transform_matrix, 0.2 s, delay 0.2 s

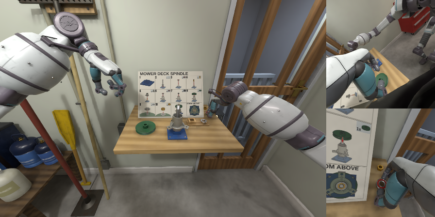R 891 -341 -1, 10 25 -96, 92 -40 -1, 19, tips 24 31 133, 25 85 135, 9 54 82. L 697 187 219, 1 0 -100, 28 96 1, 20, tips 24 -30 133, 25 -86 135, 9 -54 92. Camera 268 -4 380, 88 -4 -47, -5 -100 0
right matrix: 0.390 0.915 0.103 0.891 0.881 -0.403 0.249 -0.341 0.269 -0.006 -0.963 -0.001; gripper: 0.019; thumb: 0.024 0.031 0.133; index: 0.025 0.085 0.135; middle: 0.009 0.054 0.082
left matrix: -0.959 0.282 0.007 0.697 0.282 0.959 0.003 0.187 -0.006 0.005 -1.000 0.219; gripper: 0.020; thumb: 0.024 -0.030 0.133; index: 0.025 -0.086 0.135; middle: 0.009 -0.054 0.092

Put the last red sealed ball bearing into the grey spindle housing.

right matrix: 0.343 0.935 0.089 0.861 0.900 -0.355 0.255 -0.348 0.270 -0.007 -0.963 0.054; gripper: 0.005; thumb: 0.024 0.033 0.132; index: 0.026 0.081 0.134; middle: 0.009 0.055 0.079
left thumb: 0.025 -0.030 0.133; index: 0.025 -0.086 0.136
